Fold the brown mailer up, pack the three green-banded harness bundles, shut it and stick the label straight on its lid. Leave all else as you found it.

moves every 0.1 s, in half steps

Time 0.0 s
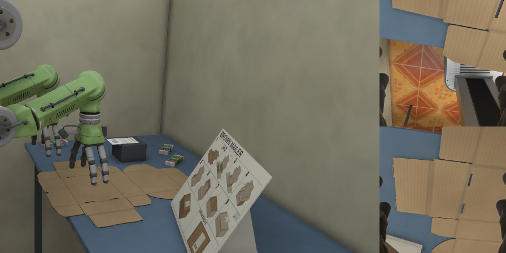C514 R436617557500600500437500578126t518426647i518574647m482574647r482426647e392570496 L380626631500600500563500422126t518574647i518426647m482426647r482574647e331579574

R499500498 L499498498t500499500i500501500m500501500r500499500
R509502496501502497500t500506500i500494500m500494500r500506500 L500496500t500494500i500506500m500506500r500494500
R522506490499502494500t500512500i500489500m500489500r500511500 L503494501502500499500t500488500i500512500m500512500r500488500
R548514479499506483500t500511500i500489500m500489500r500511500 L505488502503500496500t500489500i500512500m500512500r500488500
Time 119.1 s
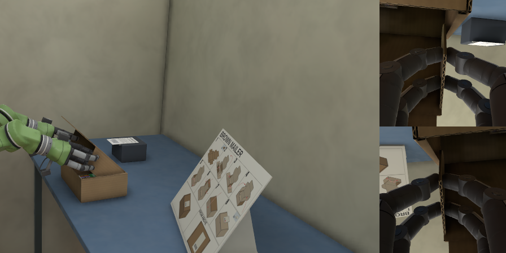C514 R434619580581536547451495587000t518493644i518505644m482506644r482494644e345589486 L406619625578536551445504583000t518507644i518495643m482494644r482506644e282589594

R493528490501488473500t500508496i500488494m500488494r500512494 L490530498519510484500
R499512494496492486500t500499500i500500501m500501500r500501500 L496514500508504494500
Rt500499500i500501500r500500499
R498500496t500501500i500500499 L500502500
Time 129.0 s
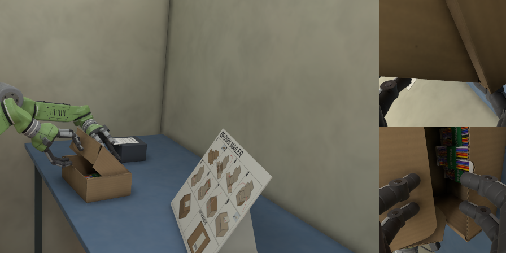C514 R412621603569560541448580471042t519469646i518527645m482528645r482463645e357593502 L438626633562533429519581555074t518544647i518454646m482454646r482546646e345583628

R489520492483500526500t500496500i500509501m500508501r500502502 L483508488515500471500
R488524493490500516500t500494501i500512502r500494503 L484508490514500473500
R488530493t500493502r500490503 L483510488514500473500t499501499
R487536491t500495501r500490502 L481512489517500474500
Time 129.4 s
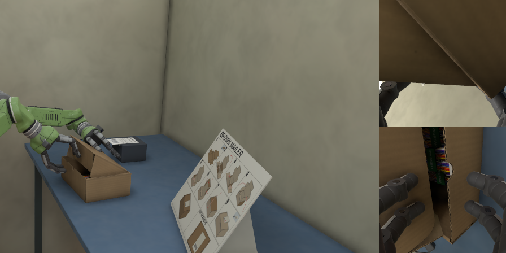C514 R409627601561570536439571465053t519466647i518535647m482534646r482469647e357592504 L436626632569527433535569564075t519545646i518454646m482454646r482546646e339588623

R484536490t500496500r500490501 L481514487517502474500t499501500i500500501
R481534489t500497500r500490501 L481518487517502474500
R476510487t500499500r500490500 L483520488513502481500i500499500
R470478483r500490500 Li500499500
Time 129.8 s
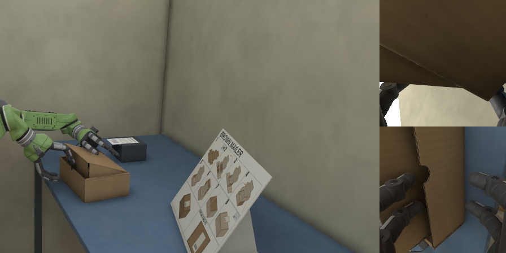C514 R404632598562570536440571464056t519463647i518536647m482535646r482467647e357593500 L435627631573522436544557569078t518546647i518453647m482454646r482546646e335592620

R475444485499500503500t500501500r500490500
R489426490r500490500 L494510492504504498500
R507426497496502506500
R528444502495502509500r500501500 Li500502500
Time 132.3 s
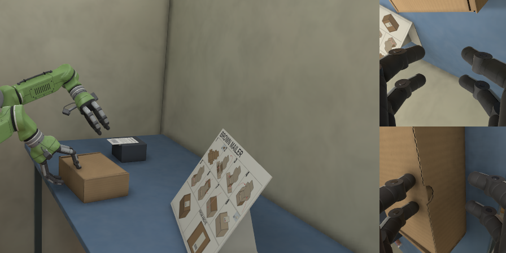C514 R410635597556576533435565462056t518463647i518536647m482535646r482462647e356593501 L427606646566564461491558581039t518527647i518473647m482472646r482528646e332582618

Rt500505499
Rr500507500
R501504497 L498498505499494503500t500497500i500503500m500503500r500497500
R501494497 L495498527493470508500t500495500i500505500m500504500r500496500
R501482497r500507500 L493498550484442512500m500504500r500496500
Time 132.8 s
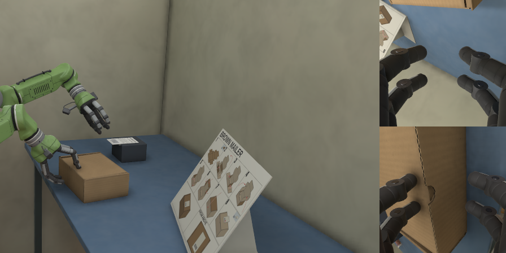C514 R410634596556576533434565462054t518466646i518536647m482535646r482465647e356593501 L427606650569565468479560577032t518524647i518476647m482475646r482525646e331582617

R498462496 L489498574476420509500t500499500i500502500m500502500r500499500
R494444496t500500501r500501500 L487496584474408506500t500493498i500511497m500511497r500489497
R494432496t500497501r500497500 L489498578471402499500t500499500i500501500m500502500r500498500
R499430498500502500500t500503501i500496500m500497501r500503500 L492500562470402492500t500495499i500507499m500506499r500494499
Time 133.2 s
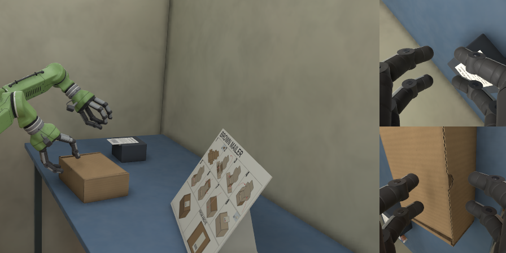C514 R409622596555576533434564461053t518466647i518536647m482535646r482468647e356590502 L425606667577564502439571535022t518520646i518481646m482481645r482520645e326584613

R509444500501504502500t500505500i500495500m500495501 L494500543468404484500t500503501i500495502m500496502r500503502
R519458502507510506500i500495500m500495500 L497500526468408475500i500496501m500497501
R535466503519528517500i500495500m500495500 L497500512473418471500r500503501
R552468506534550530500t500504499i500495499m500495499r500506499 L498498505478434473500
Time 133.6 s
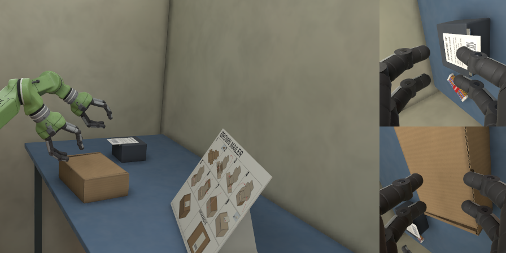C514 R415614597553578532424561477042t518471647i518530647m482530647r482472647e357588506 L424606674575556536447583482028t518522646i518478647m482478646r482522647e320587604

R568468508544570541500t500509498i500489497m500489497r500512497 L500498500487462482500
R575470509549580548500t501500500i500499500m500499500r500499500
R575472509547586548500t500497501r500496501
R572474508546590549500
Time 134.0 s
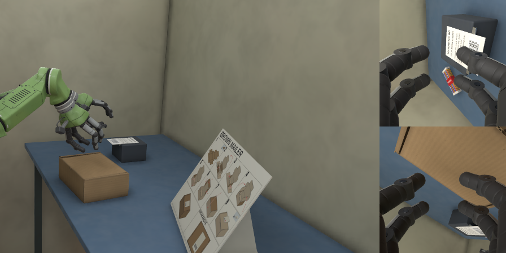C514 R430609599544585531414529541038t518473647i518527646m482527646r482474646e363584517 L424606674573553542454585473029t518522646i518477647m482478646r482522647e318587601

R568476508543592548500
R565476507540592547500
R563478506538594548500r500499500
R558480506536596547500
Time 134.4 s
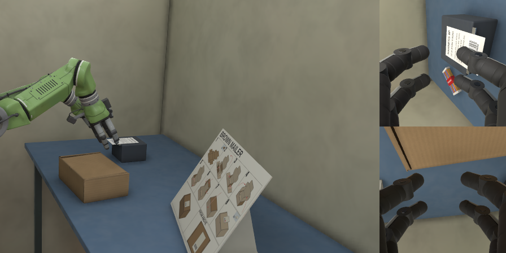C514 R443604601532590530457486589039t518472647i518528647m482528647r482473647e374576527 L424606674573553542454585473029t518522646i518477647m482478646r482522647e318587601

R554482506531598547500
R549482505529598546500
R544484504526600545500
R537486503523600544500
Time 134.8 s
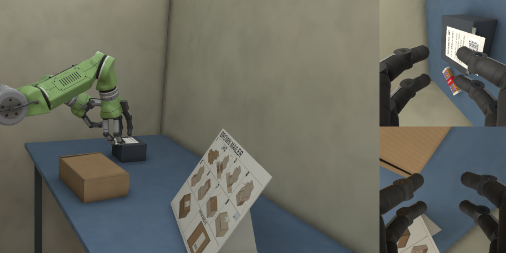C514 R453602603522594528531466589039t518472647i518528647m482528647r482472647e384567534 L424606674573553542454585473029t518522646i518477647m482478646r482522647e318587601

R528488502520600546500
R523490502517602545500
R518492500513604545500e538464520
R513494500510604544500e537474518
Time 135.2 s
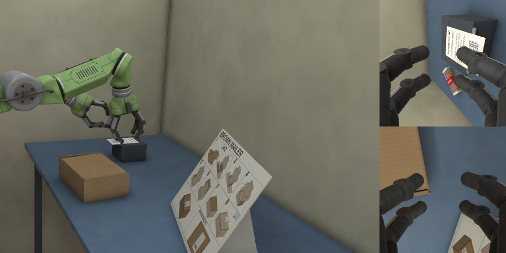C514 R457600603511596526585477548039t518472647i518528647m482528647r482472647e392557538 L424606674573553542454585473029t518522646i518477647m482478646r482522647e318587601

R511496499507604543500e536478516
R508496498503604543500e535486519
R506496499500604542500e535488519
R506496499496604542500e535490517
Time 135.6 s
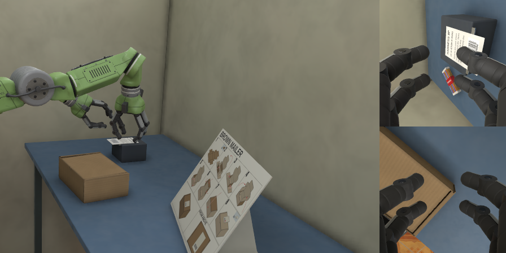C514 R459599604498597523594510468039t518472647i518528647m482528647r482472647e400554542 L424606674573553542454585473029t518522647i518477647m482478646r482522647e318587601

R506496499492604539500
R504498498490596536500
R502496499493574528500
R499498498495548518500
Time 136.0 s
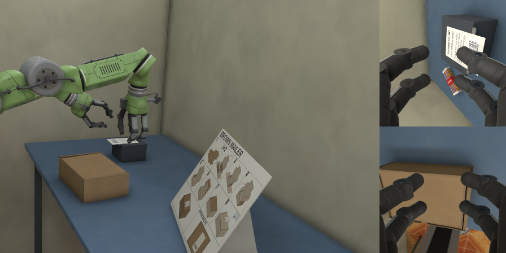C514 R460599604489597521558524422039t518472647i518528647m482528647r482472647e405547544 L424606674573553542454585473029t518522647i518477647m482478646r482522647e318588601

R499498498497524508500
hold
R497498499500500500500
hold
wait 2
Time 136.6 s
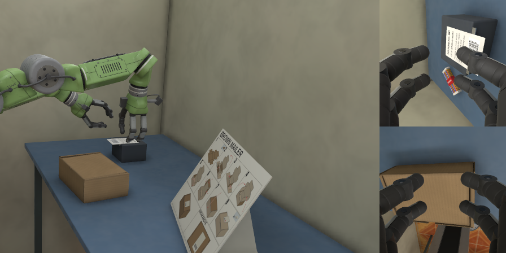C514 R460599604488597521549524416039t518472647i518528647m482528647r482472647e406546544 L424606674573553542454585473029t518522647i518477647m482478646r482522647e318588601

R498498496 L497498499500498500500
L496498500
R496498497
hold
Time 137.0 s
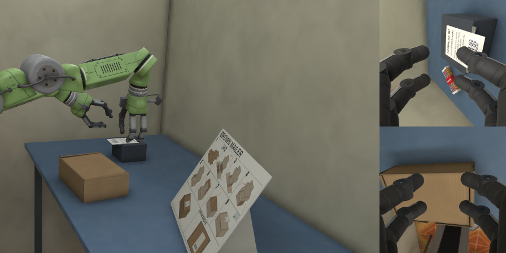C514 R459599604488597521549524416039t518472647i518528647m482528647r482472647e405546544 L424606674573553543454585473029t518522647i518477647m482478646r482522647e318588601

hold
L500504500r500501500
L502522510
L506546522
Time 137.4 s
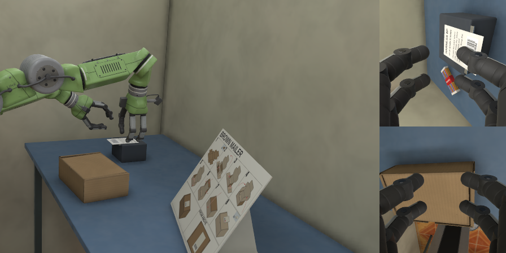C514 R459599604488597521549524416039t518472647i518528647m482528647r482472647e405546544 L424609675573553543454585473029t518522647i518477647m482478646r482523647e318588602

L508566531
L509576533
L508576525
L507568514
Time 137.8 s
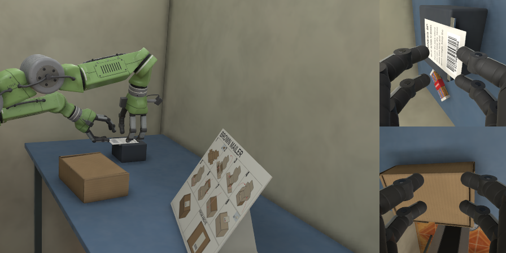C514 R459599604488597521549524416039t518472647i518528647m482528647r482472647e405546544 L426623681573553543454585473029t518522647i518477647m482478646r482523647e321591605

L517544512
L525520515t500497500i500503500m500502500r500497500
L520506510t500495500i500505500m500505500r500495500
L505504502t500495500i500505500r500495500
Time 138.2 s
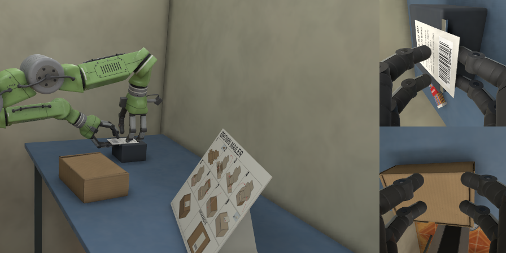C514 R459599604488597521549524416039t518472647i518528647m482528647r482472647e405546544 L431630684573553543454585473022t518519647i518480647m482480646r482520647e325592608

L496500497t500495500i500505500m500505500r500495500
L494498496t500495500i500505500m500505500r500495500
L496500497t500495500i500505500m500505500r500495500
L496502497t500495500i500506500m500505500r500495500
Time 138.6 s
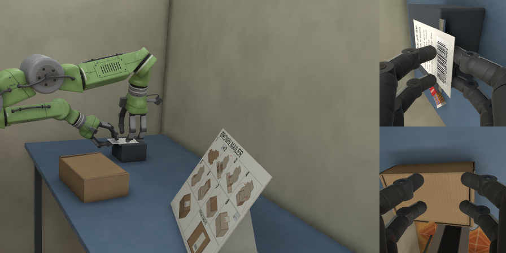C514 R459599604488597521549524416039t518472647i518528647m482528647r482472647e405546544 L430630684573553543454585473011t518513647i518486647m482486646r482514647e325592608

Lt500495500i500506500m500505500r500495500
L496502497t500495500i500506500m500505500r500495500
L496502497t500495500i500506500m500505500r500495500
Lt500495500i500506500m500505500r500495500
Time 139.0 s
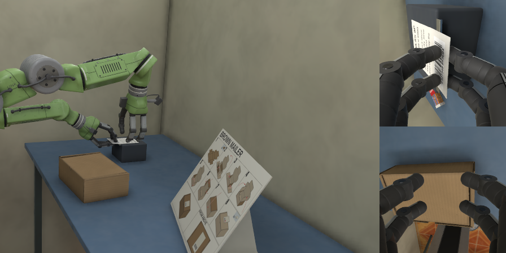C514 R459599604488597521549524416039t518472647i518528647m482528647r482472647e405546544 L430631684573553543454585473000t518508647i518491648m482491647r482509647e324592607

L496498497i500501499m500505500r500495500
Lt500497498i500507497m500505498r500496498
L499498498t500493496i500514493m500511494r500490495
L496492497t500489494i500520490m500517490r500485491
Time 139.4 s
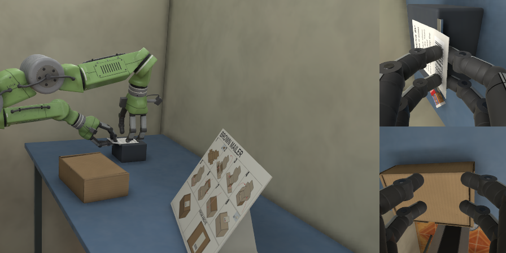C514 R459599604488597521549524416039t518472647i518528647m482528647r482472647e405546544 L430630684573553543454585473000t518506646i518492647m482492647r482507646e324592607

L489470490r500484492
L477444480i500518491m500515492r500485492
L468412460m500514493
L466400438r500488494
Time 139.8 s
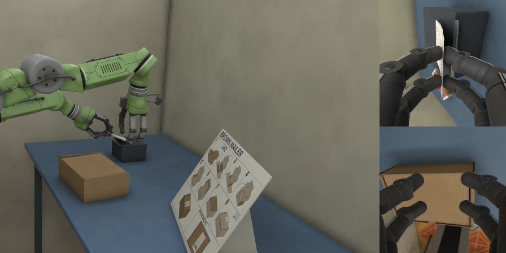C514 R459599604488597521549524417039t518472647i518528647m482528647r482472647e405546544 L425618678573553543454585473000t518505646i518494647m482494645r482505645e320591604

L474414408
L487436384501500497500
L500464369
L508480363
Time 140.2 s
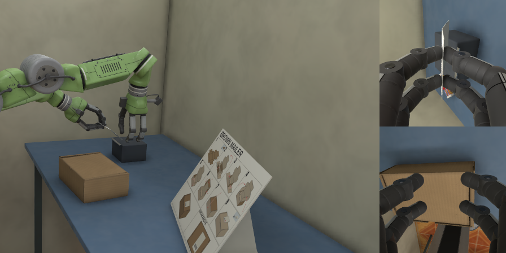C514 R459599603488597521549524416039t518472647i518528647m482528647r482472647e405546544 L423607655573553544455585473000t518505646i518494647m482494645r482505645e310588595

L509490361501500497500
L508490359
L509492361
L510492362501502497500
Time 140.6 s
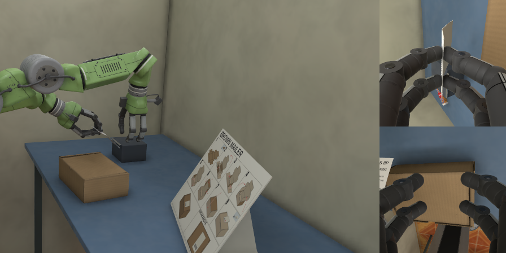C514 R459599604488597521549524416039t518472647i518528647m482528647r482472647e405546544 L425605630573552544456586474000t518505646i518494647m482494645r482505645e304588593

L509494370
L509494379
L507494404
L505494431499500498500
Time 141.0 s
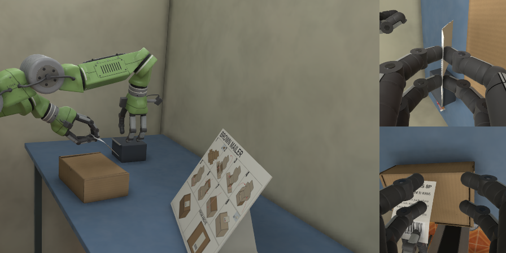C514 R459599604488597521549524416039t518472647i518528647m482528647r482472647e405546544 L428604604574550544457586475000t518505646i518494647m482494645r482505645e307588594

L501498464
L498498487
hold
Lt500490495r500489495
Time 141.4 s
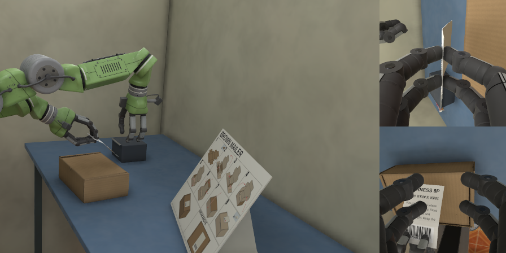C514 R459599604488597521549524417039t518472647i518528647m482528647r482472647e405546544 L428604602574550544457587474000t518505646i518494647m482494645r482505645e308588594

B499499501
B495492510
B488481523
B482471534
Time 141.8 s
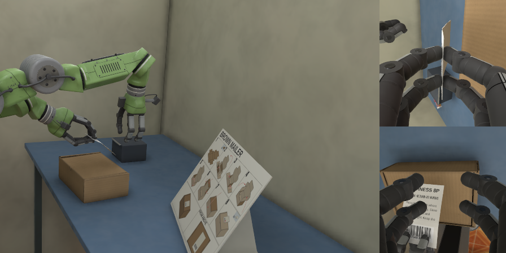C514 R457600605487597520553524418039t518472647i518528647m482528647r482472647e405546543 L425604602572550547458586472000t518505646i518494647m482494645r482505645e307588590

B482471533
B488481522
hold
hold
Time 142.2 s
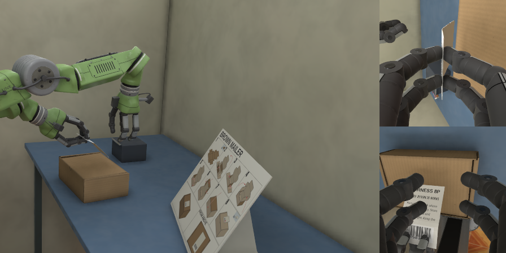C514 R453598601486597521557525422039t518472647i518528647m482528647r482472647e405546539 L422603596570550551460587471000t518505646i518494647m482494645r482505645e303588579

hold
hold
hold
hold
